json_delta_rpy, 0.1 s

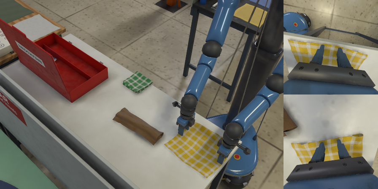R 568 -69 22, -1 0 -100, -100 0 1, 41. L 570 177 23, -1 0 -100, 100 1 -1, 43. Base. Camera 1457 400 1305, -52 -46 -72, -68 74 3

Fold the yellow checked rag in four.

{"right": {"position": {"x": 0.0, "y": 0.2, "z": -2.5}}, "left": {"position": {"x": -0.2, "y": 0.3, "z": -2.3}, "rotation": {"roll": 0.0, "pitch": -0.2, "yaw": -0.3}}}
